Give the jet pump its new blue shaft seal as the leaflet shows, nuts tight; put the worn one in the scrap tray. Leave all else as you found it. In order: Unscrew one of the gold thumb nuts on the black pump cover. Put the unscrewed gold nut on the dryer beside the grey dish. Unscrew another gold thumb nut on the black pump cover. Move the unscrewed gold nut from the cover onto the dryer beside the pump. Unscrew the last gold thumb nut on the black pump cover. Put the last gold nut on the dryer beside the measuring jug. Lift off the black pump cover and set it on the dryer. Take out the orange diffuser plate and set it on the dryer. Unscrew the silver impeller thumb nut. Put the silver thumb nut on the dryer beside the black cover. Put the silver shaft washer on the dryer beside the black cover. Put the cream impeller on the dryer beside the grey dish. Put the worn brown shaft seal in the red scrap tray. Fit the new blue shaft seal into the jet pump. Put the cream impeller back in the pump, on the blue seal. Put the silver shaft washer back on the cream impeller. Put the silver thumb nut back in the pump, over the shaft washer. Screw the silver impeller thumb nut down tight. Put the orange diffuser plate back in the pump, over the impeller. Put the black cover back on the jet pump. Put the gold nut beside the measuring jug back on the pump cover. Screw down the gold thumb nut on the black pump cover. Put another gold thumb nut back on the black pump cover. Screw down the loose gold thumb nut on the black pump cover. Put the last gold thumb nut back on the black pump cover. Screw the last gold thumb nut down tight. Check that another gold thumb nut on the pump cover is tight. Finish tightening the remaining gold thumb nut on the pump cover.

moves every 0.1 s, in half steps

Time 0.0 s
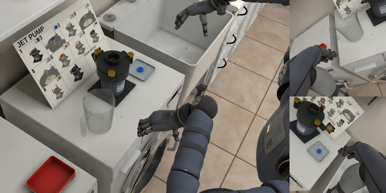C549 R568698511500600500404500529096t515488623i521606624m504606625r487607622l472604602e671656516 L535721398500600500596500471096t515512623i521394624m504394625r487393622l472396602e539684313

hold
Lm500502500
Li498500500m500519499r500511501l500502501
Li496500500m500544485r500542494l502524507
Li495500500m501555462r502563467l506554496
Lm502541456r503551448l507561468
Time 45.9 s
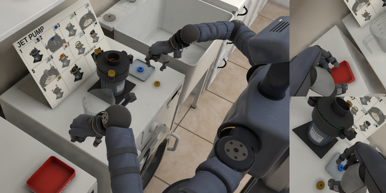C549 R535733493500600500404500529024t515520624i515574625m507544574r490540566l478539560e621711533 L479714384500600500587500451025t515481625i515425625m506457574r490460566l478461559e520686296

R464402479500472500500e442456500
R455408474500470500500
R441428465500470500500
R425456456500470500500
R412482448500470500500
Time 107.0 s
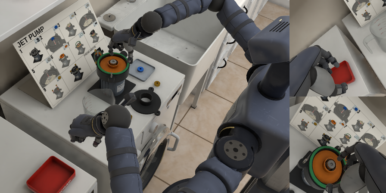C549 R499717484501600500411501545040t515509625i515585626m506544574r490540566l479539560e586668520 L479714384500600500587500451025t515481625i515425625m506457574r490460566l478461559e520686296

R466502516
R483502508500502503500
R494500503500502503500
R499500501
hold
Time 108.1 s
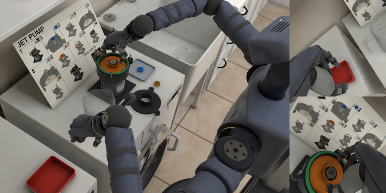C549 R492723487500600500413500549040t515509625i515585626m506544574r490540566l479539560e582671518 L479714384500600500587500451025t515481625i515425625m506457574r490460566l478461559e520686296

R500532500
R501522501
R501512501
hold
R500500500
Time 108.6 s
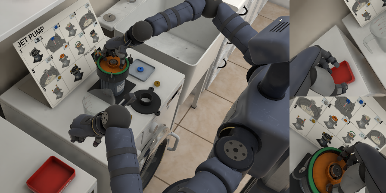C549 R492728487500600500413500549040t515509625i515585626m506544574r490540566l479539560e582674519 L479714384500600500587500451025t515481625i515425625m506457574r490460566l478461559e520686296

hold
Rt500503500i500497500
Rt500504500i500496500
Ri500496500
Rt500503500i500496500
Rt500503500i500495500
Rt500503500i500495500
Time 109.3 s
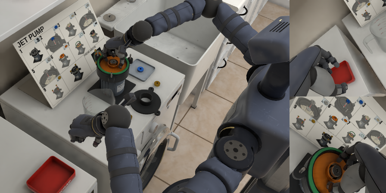C549 R492728487500600500413500549032t515514625i515579626m506544574r490540566l479539560e582674519 L479714384500600500587500451025t515481625i515425625m506457574r490460566l478461559e520686296

Rt500504500i500494500
Rt500504500i500494500
Rt500504500i500494500
Ri501495499
Rt500512498i501488497m500500498r500500498l500500498
Rt501520496i502481495m500500497r500500497
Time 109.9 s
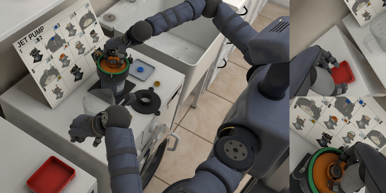C549 R492728487500600500413500549026t515517625i515572625m507544573r490540566l479539560e582674519 L479714384500600500587500451025t515481625i515425625m506457574r490460566l478461559e520686296

Rt501523495i502479495m500500497l501500497
Rt502523495i503478494m500500497r500500497
R500496500m500500497r500500497l501500497
R500482500m500500497r500500497
R500466500m500500497r500500497l500500498e503478497
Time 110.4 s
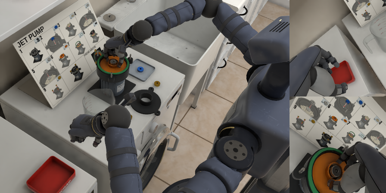C549 R492727487500600500413500549025t515518624i515572625m507544568r490540561l479540555e582674519 L479714384500600500587500451025t515481625i515425625m506457574r490460566l478461559e520686296

R501452499m500500497r500500497l500500498e504470496
R506442500
R531442512m500500497r500501498l500501498
R560448525
R587468536
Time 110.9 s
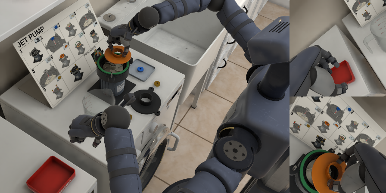C549 R498713489499600500413499549025t516518624i515572625m507544564r491541558l479540552e588667522 L478714384500600500587500451025t515481625i515425625m506457574r490460566l478461559e520686296

R601488539t501522495m500501499r499501499l500501499e591498549
R608500541e599504546
R607506539e601510539
R601522539r500501499l500501499e601520533
R595542536e597530526
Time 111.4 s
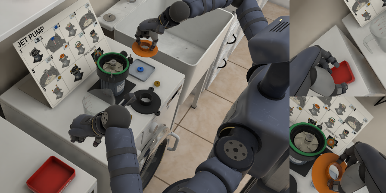C549 R525714500499600500413499549025t515518624i515572625m507545563r490542557l478542551e615669533 L479714384500600500587500451025t515481625i515425625m506457574r490460566l478461559e520686296

R584566533
R571582529
R565588524
R565590524500500497500 L500500500
R565590524
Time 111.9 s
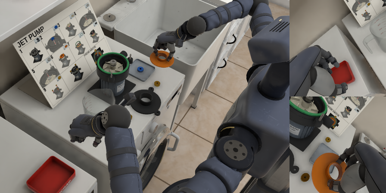C549 R543732507499600500413499549025t516518624i515572625m507545563r490542556l478542551e636681537 L479714384500600500587500451025t515481625i515425625m506457574r490460566l478461559e520686296

R562590524
R552594520e554528493
R538594514e533520497
R520574506
R506550503
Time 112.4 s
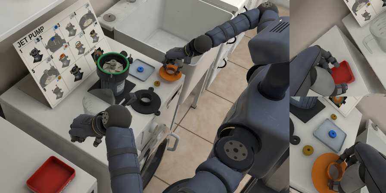C549 R556757512500600500413500549025t515518624i515572625m507545563r490542556l478542551e648688536 L479714385500600500587500451025t515481625i515425625m506457574r490460566l478461559e520686296

R500530500
R500520500
R500510500
R500504500
hold
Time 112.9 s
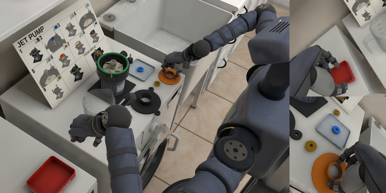C549 R557763512500600500413500549025t516518624i515572625m507545563r490542556l478542551e647690536 L479714384500600500587500451025t515481625i515425625m506457574r490460566l478461559e520686296

hold
Rt500511498i502488498
Rt500499500i500499500
Rt500499500i500501500
Rt500498500i500503500
Rt500497500i500504500
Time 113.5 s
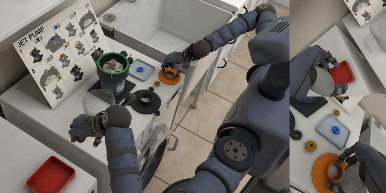C549 R557763512500600500413500549029t515516624i515575626m507545563r490542556l478542551e647690536 L479714384500600500587500451025t515481625i515425625m506457574r490460566l478461559e520686296

hold
Rt500499500i500503500m500500502r500499502l500499501
Rm500499506r500497503l500500503
Rt500501500m500500506r500499506l500499504
Rm500500506r500499504l501498506
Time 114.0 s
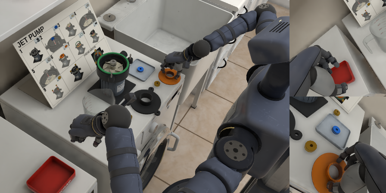C549 R557763512500600500413500549032t515514624i515578626m507544569r490540561l478541554e647690536 L479714384500600500587500451025t515481625i515425625m506457574r490460566l478461559e520686296

Rm500500505r500500503
Rm500499504r500500502l500499502
R500492500m500499503r500500502l500500502
R500478500r500500502
R493454498r500500502
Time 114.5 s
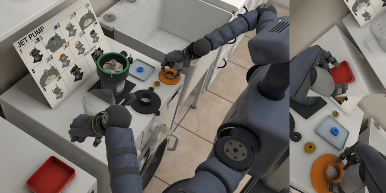C549 R556760512500600500413500549031t515515624i515578626m507543574r490540564l478540559e647689536 L479714385500600500587500451025t515481625i515425625m506457574r490460566l478461559e520686296

R479426492r500500502l501499501
R461412485
R444412476
R434416474e425460505
R431416474e421458501
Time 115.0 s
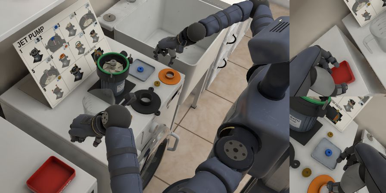C549 R545740508500600500413500549031t515515625i515578626m507543574r490540566l479539560e636682537 L479714384500600500587500451025t515481625i515425625m506457574r490460566l478461559e520686296

R430416473e422456497
R431418472e421456490
R426424471e423454485
R417438468
R407458464
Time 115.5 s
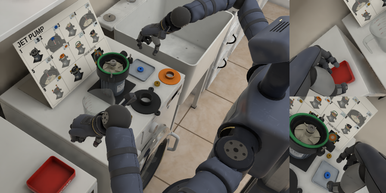C549 R523718499501600500413500549031t515515625i515578626m507543574r490540566l479539560e614671534 L479714384500600500587500451025t515481625i515425625m506457574r490460566l478461559e520686296

R400478460
R398492459
R396496461e405492453
R409498465500500503500e419494453
R427500473e440496460
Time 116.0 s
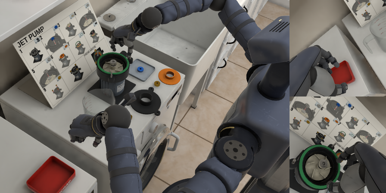C549 R497716489501600500413501549031t515515624i515578626m507543574r490540566l479539560e589668522 L479714384500600500587500451025t515481625i515425625m506457574r490460566l478461559e520686296

R452500482e460502472
R475500491e478504485
R490500498e492502494
R496500501
hold
hold
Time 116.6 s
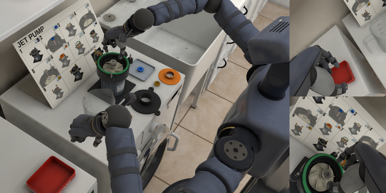C549 R492716487500600500413500549031t515515625i515578626m507543574r490540566l479539560e583668518 L479714384500600500587500451025t515481625i515425625m506457574r490460566l478461559e520686296

hold
hold
R501514501t500505500i500495500
R500530500
R500538500t500505500i500495500
R501538499t500505500i500495500
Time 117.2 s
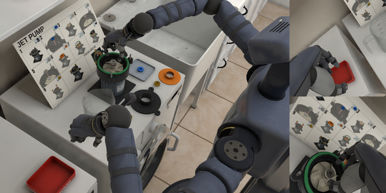C549 R492721487500600500413500549024t515519625i515574626m507543574r490540566l479539560e582670518 L479714384500600500587500451025t515481625i515425625m506457574r490460566l478461559e520686296

R503532500
R506528500t500503499i501496499
R525516506t500510498i501489498m500500498r500501498l500500498
R542504509t500501500i499500500m500501500r500500501l500501500e533494523
R526500495i499501500r500500501l500500501
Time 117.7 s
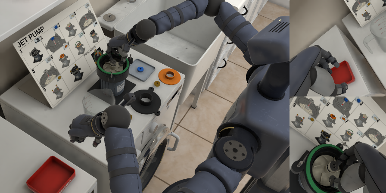C549 R496727488500600500413500549015t516528623i515571626m507543573r490540565l479539559e586673521 L478714385500600500587500451025t515481625i515425625m506457574r490460566l478461559e520686296

R498500474t499496501i500499500l500500501
R481498457
R473498451i502495500
R454500481i502489499
R440498518i502489499
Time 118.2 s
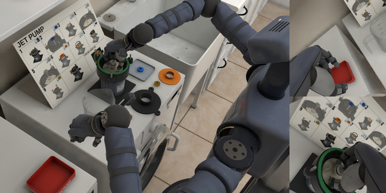C549 R493727482500600500413500549020t515524624i515573626m507544574r490540566l479539560e579673517 L478714385500600500587500451025t515481625i515425625m506457574r490460566l478461559e520686296

R469498540i500498499e492504494
R506502541i499501500e521494516
R522500543i499502500e528498523
R524500543
R545502521t492506499i500501500
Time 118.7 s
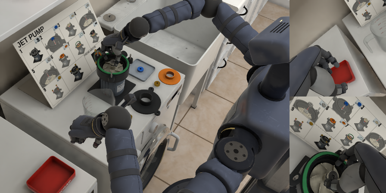C549 R490727490500600500413500549026t521516625i515569625m507544574r490540566l479539560e582673519 L479714383500600500587500451025t515481625i515425625m506457574r490460566l478461559e520686296

R561502489t491510498
R535500464t497505499
R497498459t500501500
R477498456e467492474
R474498453t501499501e465494472
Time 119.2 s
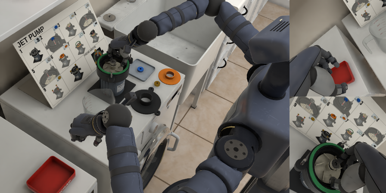C549 R495727485500600500414499550022t514525624i513579626m507544574r490540566l479539560e583673519 L479714385500600500587500451025t515481625i515425625m506457574r490460566l478461559e520686296

R454500481t501499500i503489499e465500472 L499500496
R440500519i502490499e468508475
R468498539i500498500e493506496
R506500544i499501500e519502517 L501500504
R522500543
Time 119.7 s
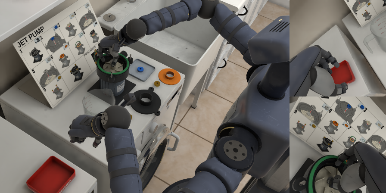C549 R487727487500600500413500549019t521523624i515569625m507544574r490540566l479539560e579673516 L479714384500600500587500451025t515481625i515425625m506457574r490460566l478461559e520686296

R526500544t493501500
R546502520t489505500
R561502492t491509499 L498500507
R533502465t497505499
R495498457t500501500 L500500497
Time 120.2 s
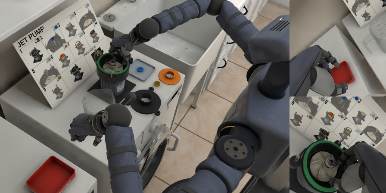C549 R497727489499600500413500550018t514524624i515570625m507544574r490540566l479539560e586673522 L479714385500600500587500451025t515481625i515425625m506457574r490460566l478461559e520686296

R478498454t501499500e467492474
R474500453e468490472
R455500482i502490499 L500500494
R442498520i502490499
R468498539i500498500 L501498501
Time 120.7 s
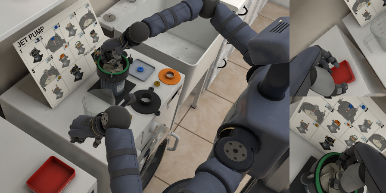C549 R487726484500600500413500549018t515524624i515569625m507544574r490540566l479539560e578673515 L479714384500600500587500451025t515481625i515425625m506457574r490460566l478461559e520686296

R505502543 L500500506
R522502543
R526502544t494502500i500501500
R545502521t492506500e536492526
R560502487t491510499
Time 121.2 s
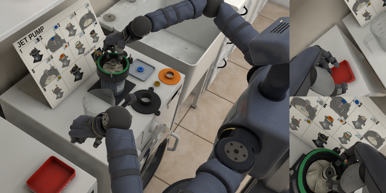C549 R491726491500600500413500549024t518518625i515569625m507544574r490540566l479539560e584673521 L479714384500600500587500451025t515481625i515425625m506457574r490460566l478461559e520686296

R535500464t497504499
R497498459t500501499
R477498456t502499500
R474500453
R455500482i502489499 L499500496
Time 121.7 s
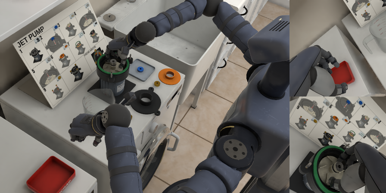C549 R494727483500600500413500550022t515524624i514577626m507544574r490540566l479539560e581673518 L479714385500600500587500451025t515481625i515425625m506457574r490460566l478461559e520686296

R440498519i502489499e471504475
R467498537i500497500
R505500543i500501500 L501500504
R522500543 L501500504
R526500544t493501500
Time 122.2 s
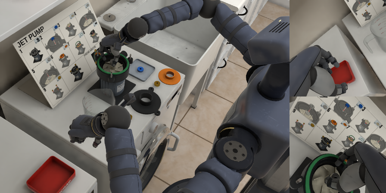C549 R488726488500600500413500549022t524519625i515569625m507544574r490540566l479539560e580673518 L479714384500600500587500451025t515481625i515425625m506457574r490460566l478461559e520686296

R546502520t489505499
R561504489t491510499e538490525
R533502465t497505499
R495498460t500501500
R478498454t501499500
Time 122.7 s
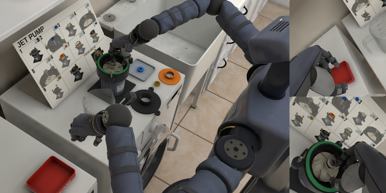C549 R497727487500600500414499550019t513525624i514574625m507544574r490540566l479539560e585672521 L479714385500600500587500451025t515481625i515425625m506457574r490460566l478461559e520686296

R474500453
R457500481t501499500i502490499 L500500494
R442498517i502490499
R467498540i500498500e492502494
R505502543 L500500506
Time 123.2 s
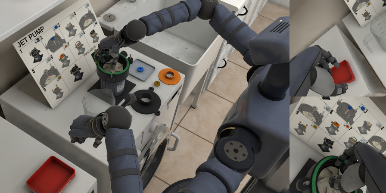C549 R486726485500600500413500549018t516523624i516568625m507544574r490540566l479539560e578673515 L479714384500600500587500451025t515481625i515425625m506457574r490460566l478461559e520686296

R522500543i499502500
R526500544t493502500
R545502521t492505499i500501500
R561502489t491510499
R535502464t497504499e510490504
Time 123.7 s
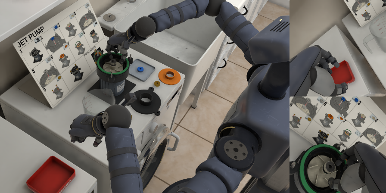C549 R496727490500600500413500549019t515523624i515570625m507544574r490540566l479539560e586673522 L479714385500600500587500451025t515481625i515425625m506457574r490460566l478461559e520686296

R497498459t500501500
R478498454t501499500
R474500453i501495500
R455500482i502489499 L499500496
R442498520i502489499
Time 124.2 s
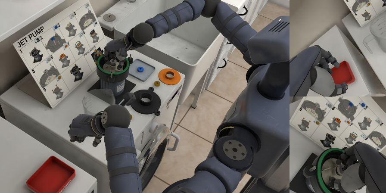C549 R493727482500600500413500549020t514524624i515573626m507544574r490540566l479539560e579673517 L478714385500600500587500451025t515481625i515425625m506457574r490460566l478461559e520686296

R467498540i501498500
R505502543i500501500e517498515 L501500504
R522502543t499501500
R520502547
R512502538t492506499
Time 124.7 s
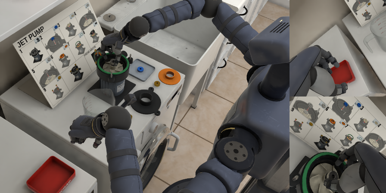C549 R489726490500600500413500549027t522515625i515569625m507544574r490540566l479539560e582673519 L479714383500600500587500451025t515481625i515425625m506457574r490460566l478461559e520686296

R504504527t492511499 L498500507
R497504508t495511498
Rt498504500
Rt501500500
Rt502498501
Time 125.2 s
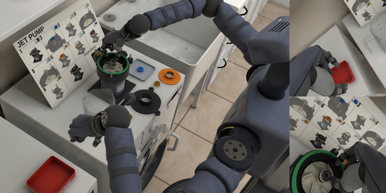C549 R490726493500600500413500549016t513526624i515569625m507544574r490540566l479539560e583674520 L479714384500600500587500451025t515481625i515425625m506457574r490460566l478461559e520686296

R501498501t502498500
R500498500t502498500
hold
hold
hold
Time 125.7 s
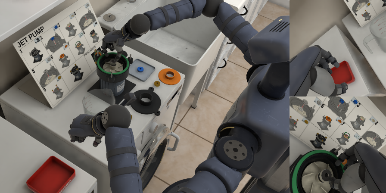C549 R490726493500600500413500549018t514523624i515569625m507544574r490540566l479539560e583674520 L479714384500600500587500451025t515481625i515425625m506457574r490460566l478461559e520686296

hold
R534500481
R560500462
R538498458e508488503
R498498463
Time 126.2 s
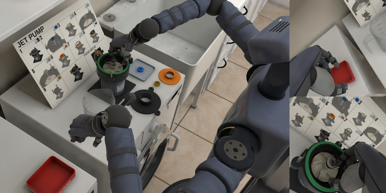C549 R497726488500600500413500549019t515523624i515571625m507544574r490540566l479539560e586673522 L479714384500600500587500451025t515481625i515425625m506457574r490460566l478461559e520686296

R478500457
R474500453i502494500
R457500481i502489499
R443498519i502489499
R468500542i500498500
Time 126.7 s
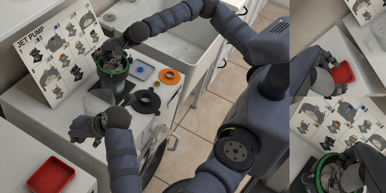C549 R488726483500600500413500549018t515523624i516568625m507544574r490540566l479539560e578673515 L479714384500600500587500451025t515481625i515425625m506457574r490460566l478461559e520686296

R503502544i500501500e517498515
R520500542t499501500i499503500
R526500542t493502500
R546502519t492506500
R560502487t492509499
